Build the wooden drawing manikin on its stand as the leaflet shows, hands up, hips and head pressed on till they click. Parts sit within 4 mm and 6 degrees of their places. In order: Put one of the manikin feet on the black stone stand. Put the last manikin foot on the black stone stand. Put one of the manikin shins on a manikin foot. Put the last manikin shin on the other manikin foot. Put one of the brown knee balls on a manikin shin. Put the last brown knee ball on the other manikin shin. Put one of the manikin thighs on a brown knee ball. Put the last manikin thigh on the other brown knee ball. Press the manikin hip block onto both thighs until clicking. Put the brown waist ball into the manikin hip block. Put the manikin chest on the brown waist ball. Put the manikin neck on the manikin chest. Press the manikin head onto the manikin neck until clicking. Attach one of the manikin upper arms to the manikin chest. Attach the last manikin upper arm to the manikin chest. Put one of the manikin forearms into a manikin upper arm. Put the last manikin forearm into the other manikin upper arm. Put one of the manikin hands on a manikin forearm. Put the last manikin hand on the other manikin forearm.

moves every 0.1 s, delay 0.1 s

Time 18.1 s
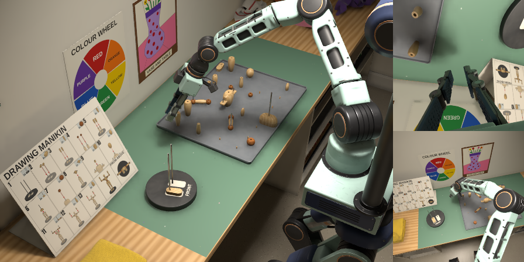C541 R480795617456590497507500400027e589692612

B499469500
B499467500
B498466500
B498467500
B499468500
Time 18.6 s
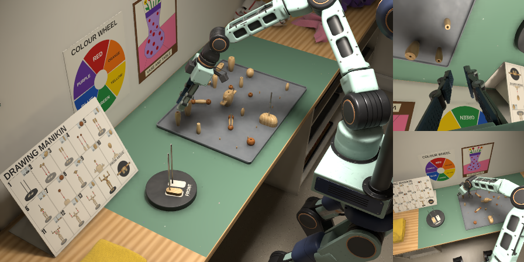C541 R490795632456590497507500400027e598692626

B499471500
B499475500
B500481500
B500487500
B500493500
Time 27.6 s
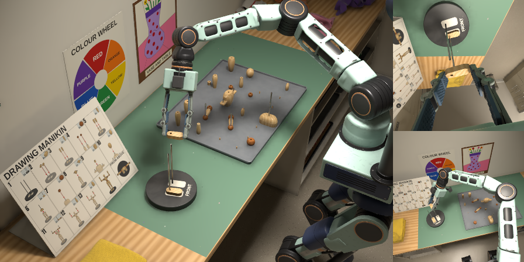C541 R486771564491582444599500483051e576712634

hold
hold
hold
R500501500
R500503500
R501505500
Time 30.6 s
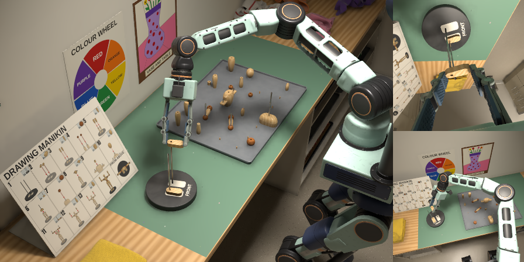C541 R486778564492582444599499484051e575715634

hold
hold
R501508500
R501517500
R500526500
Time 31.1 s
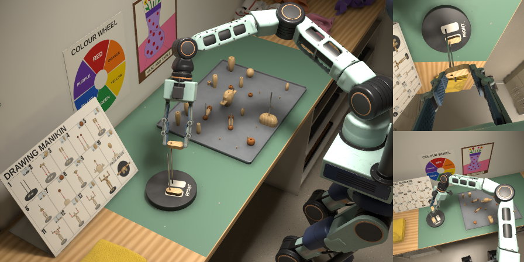C541 R486780564492582444599499484051e575716634

R501532500
R501535500
R501536500e497520503
R501536500e496521502
R501536501
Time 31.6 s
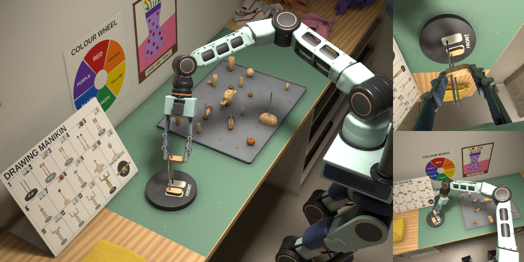C541 R486797564492582444599499484051e573724636

R501535500
R501534500
R501530500
R501525501
R501519500
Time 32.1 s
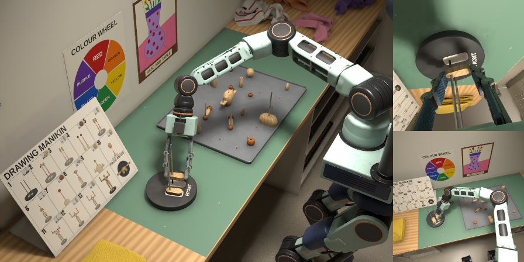C541 R486815564492582444599499484051e571734636

R501512500
R501506500
hold
hold
R500500500500500500500
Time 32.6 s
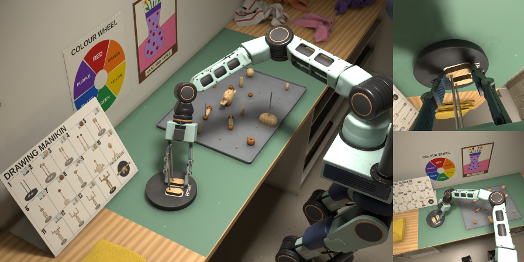C541 R486821564492582444599499484051e570737635

hold
hold
hold
R500500500500500500513
hold
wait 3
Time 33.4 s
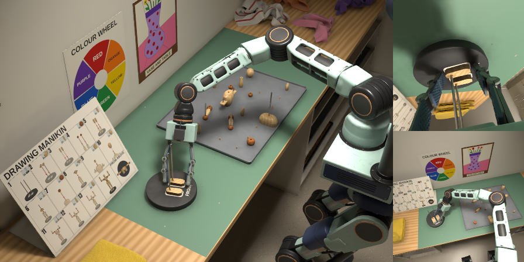C541 R487821564492582444599499484064e570737636

hold
R502492509
R503484519501500499500
R503478532502504499500
R502477542504509499473
R501481554507517498500
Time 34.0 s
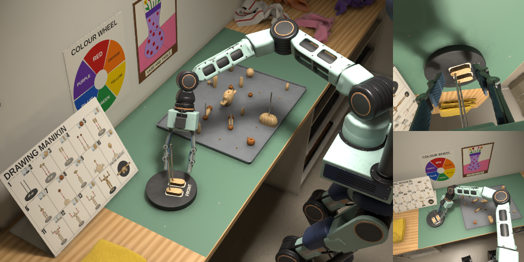C541 R487814574490584446598499479064e574732638

R499485561509525496500e523464508
R498487564511530494500e520462502
R498488564512532492500
R499488564511533491500
R498488562510533490500
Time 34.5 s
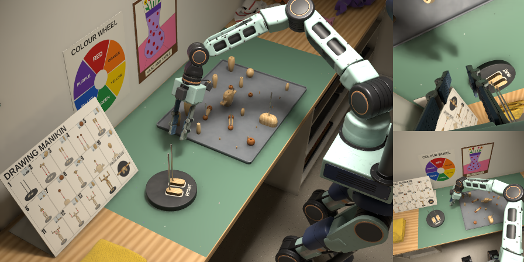C541 R486806608477593473574499433037e584713641

R498488560509531490500
R499490555507526490500e488494488
R500496547504520492500
R499503538503515494500
R499509523502509496500
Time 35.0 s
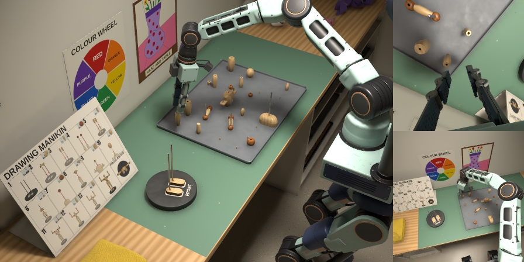C541 R485801638485599494533499406037e580705634

R500514510502505498500
R500511503501503499500
hold
hold
hold
R500509500
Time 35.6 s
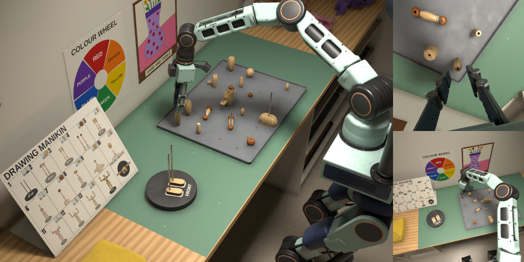C541 R485805642488599497526500403037e577709633

R500518500
R500523500
R500522500
R500518500
R500512501
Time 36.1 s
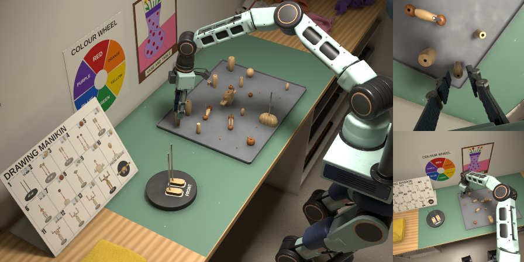C541 R485814642488599497526500403037e575713634

R500506501
hold
hold
R500500500500500500463
hold
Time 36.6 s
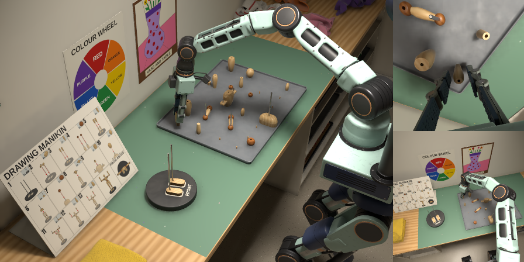C541 R485817643488599497526500403037e575715634

hold
hold
hold
hold
hold
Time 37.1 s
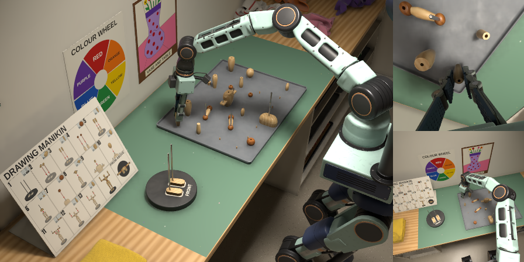C541 R485817643488599497526500403020e575715634

hold
R500490500
R500480498e505490500
R500471491e507483497
R499465482500499500500e506477493
R499463467e504473488
